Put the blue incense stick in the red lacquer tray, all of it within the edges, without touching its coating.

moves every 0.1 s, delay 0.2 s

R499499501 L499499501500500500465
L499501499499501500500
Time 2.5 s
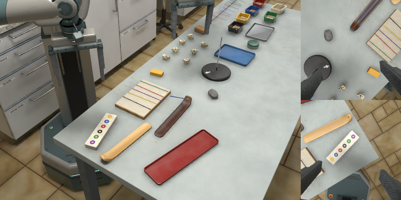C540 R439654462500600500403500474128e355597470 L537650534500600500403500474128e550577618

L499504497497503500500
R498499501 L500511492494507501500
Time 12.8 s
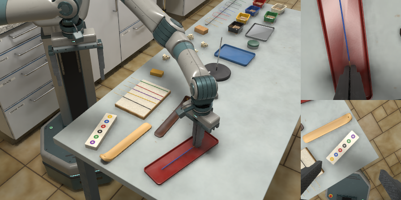C540 R439654462500600500403500474128e355597471 L539714444502600502436500577001e514642526

hold
L498498502500500500513
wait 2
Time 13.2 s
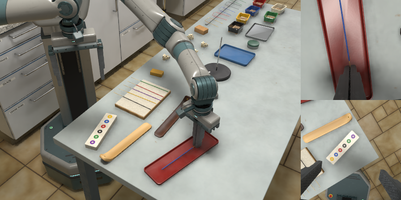C540 R439654462500600500403500474128e355597471 L539714444502600502436500577001e514642526

hold
L498495501
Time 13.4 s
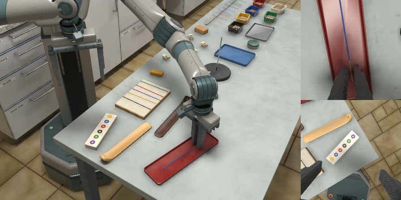C540 R439654462500600500403500474128e355597471 L539714445502600502436500577014e514642526

L498490502
L498480502500500500529
L498468504
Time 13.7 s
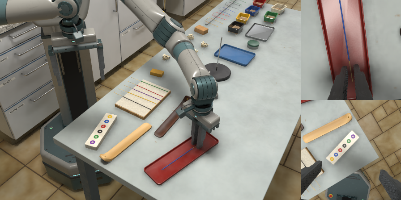C540 R439654462500600500403500474128e355597471 L539714444502600502436500577014e514642526

L497458507500500500536
L496453510
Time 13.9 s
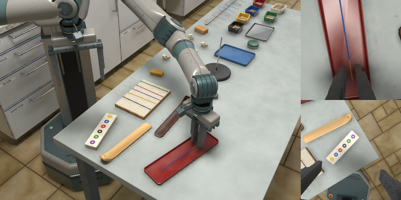C540 R439654462500600500403500474128e355597471 L539712445502600502436500577035e514642526

L494453515500500500529
L493455518
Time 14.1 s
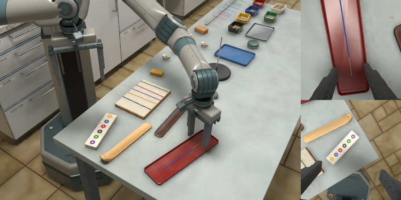C540 R439654462500600500403500474128e355597471 L539704445502600501436500577071e518639529

L493462520500500500529
L494472517
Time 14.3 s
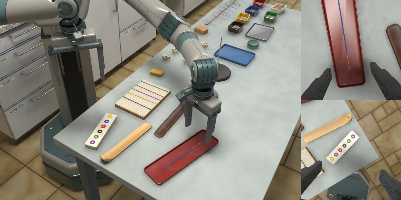C540 R439654462500600500403500474128e355597471 L539698447502600501436501577099e520639530

L495483513
L496491507
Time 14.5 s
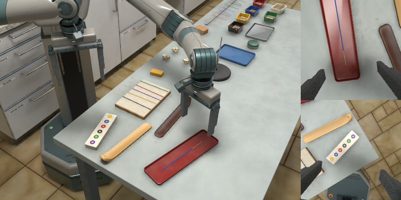C540 R439654462500600500403500474128e355597471 L538691450503600501436501577128e523638533

hold
hold
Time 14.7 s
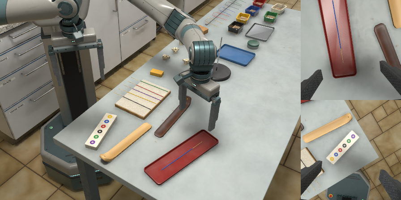C540 R439654462500600500403500474128e355597471 L537687453503600501436501577128e526638535

hold
hold
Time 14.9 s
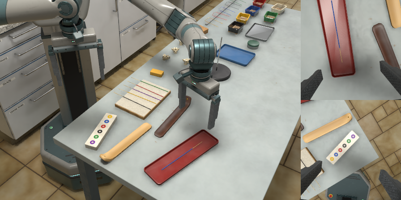C540 R439654462500600500403500474128e355597471 L537687453502600501436501577128e526638535

hold
hold
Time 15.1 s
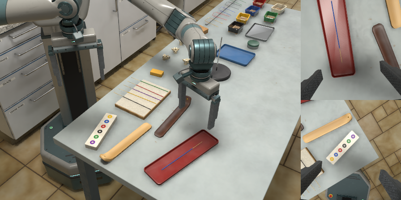C540 R439654462500600500403500474128e355597471 L537687453502600501436500577128e525638535

hold
L499498500
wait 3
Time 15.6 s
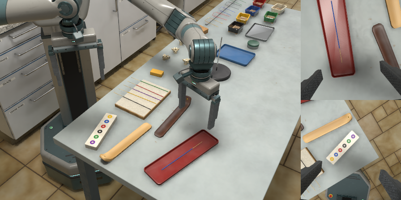C540 R439654462500600500403500474128e355597471 L537687453502600501436500577128e525638535

hold
hold
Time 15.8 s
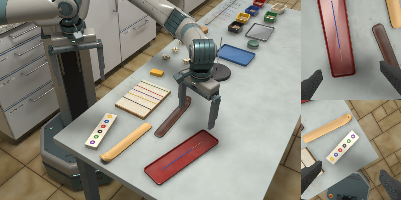C540 R439654462500600500403500474128e355597471 L537686453502600501436500577128e525638535

hold
hold
